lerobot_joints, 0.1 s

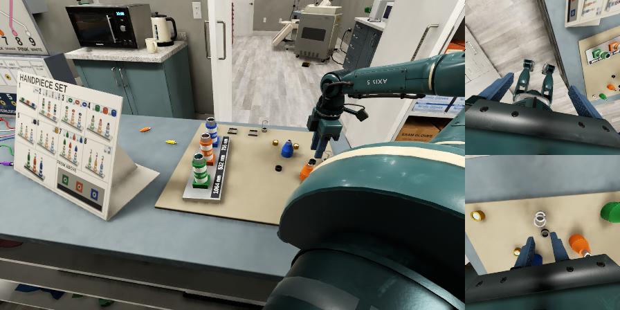R joints 39 111 -62 92 -73 68 -60, 261 -629 57, 1 0 -100, -67 74 -1, 32. L joints 150 10 -109 80 -32 97 -117, 353 7 401, 0 0 -100, 0 -100 0, 110. Torso joints 374. Base. Head -47 38. Camera 88 -63 455, 54 -58 -62, -73 -68 0
{"right_j1.pos": 38.8, "right_j2.pos": 111.1, "right_j3.pos": -62.5, "right_j4.pos": 92.3, "right_j5.pos": -73.4, "right_j6.pos": 68.2, "right_j7.pos": -59.8, "right_grip.pos": 29, "left_j1.pos": 150.1, "left_j2.pos": 10.3, "left_j3.pos": -109.2, "left_j4.pos": 80.0, "left_j5.pos": -31.8, "left_j6.pos": 97.4, "left_j7.pos": -116.8, "left_grip.pos": 100, "t1.pos": 374.3, "forward.pos": 0.0, "left.pos": 0.0, "turn_left.pos": 0.0, "pan.pos": -47.0, "tilt.pos": 38.1}

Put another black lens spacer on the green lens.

{"right_j1.pos": 38.5, "right_j2.pos": 110.6, "right_j3.pos": -63.7, "right_j4.pos": 92.3, "right_j5.pos": -73.8, "right_j6.pos": 66.3, "right_j7.pos": -59.8, "right_grip.pos": 29, "left_j1.pos": 150.1, "left_j2.pos": 10.3, "left_j3.pos": -109.2, "left_j4.pos": 80.0, "left_j5.pos": -31.8, "left_j6.pos": 97.4, "left_j7.pos": -116.8, "left_grip.pos": 100, "t1.pos": 374.3, "forward.pos": 0.1, "left.pos": 0.0, "turn_left.pos": 0.0, "pan.pos": -46.9, "tilt.pos": 38.0}
